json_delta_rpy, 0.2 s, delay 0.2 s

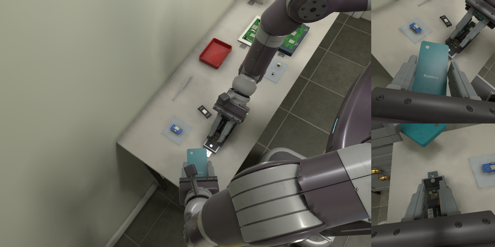R 406 153 45, 5 77 -64, 100 -6 0, 25. L 396 286 99, 43 -63 -64, -83 -56 -1, 57. Base. Camera 282 444 836, 27 -32 -91, -85 -53 -6

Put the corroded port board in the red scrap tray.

{"right": {"position": {"x": 0.3, "y": 0.0, "z": -0.5}}, "left": {"grip": 0.50}}
